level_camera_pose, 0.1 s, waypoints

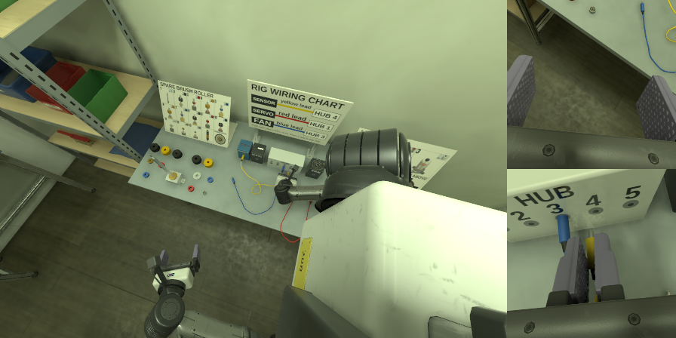R 178 886 361, 25 60 76, 95 0 -32, 10. L -234 649 -11, -13 62 78, 99 -1 17, 94. Base. Camera 962, 0 91 41, 100 0 0
R545721340525560576595500468010 L441662247487562578599499517094 B500500500

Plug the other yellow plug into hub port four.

R547724342524560576595500470000
